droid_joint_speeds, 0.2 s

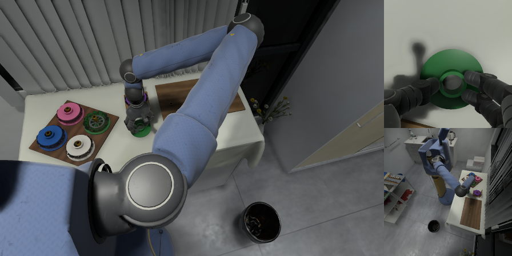R joints 94 39 -120 125 -65 -12 60, 563 -170 932, -1 2 -100, -38 92 2, 34, tips 0 -24 175, 15 33 178, -15 32 177. Torso joints 848. Base. Camera -48 -267 1908, 50 -14 -86, -16 -99 7

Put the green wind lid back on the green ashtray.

[0.09, 0.02, 0.06, 0.07, -0.07, 0.08, 0.07, 0.87, 0.000, 0.000, 0.000, 0.000, 0.000, 0.000, 0.000, 0.000, 0.000, 0.001, 0.000, 0.000, 0.00]
